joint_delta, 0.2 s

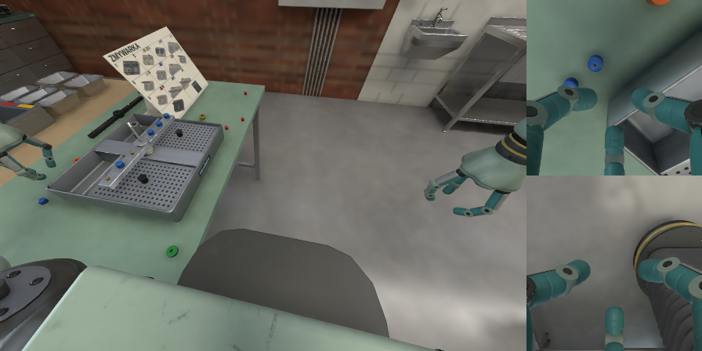R joints 110 70 -101 113 -119 115 34, 411 -381 103, 0 0 -100, -87 50 0, 48, tips 0 -32 147, 28 16 147, -28 16 147. L joints 60 95 -51 74 -132 123 -73, 292 703 96, 0 -1 -100, 98 -19 1, 35, tips 0 25 147, 22 -13 147, -22 -12 147. Torso joints 293. Base. Camera 98 16 473, 62 12 -78, 20 -98 0

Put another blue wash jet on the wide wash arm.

R500500500500500500500501t500500500i500500500m499499500 L482492465433545424446501t500500500i500500500m500500500 B500500500
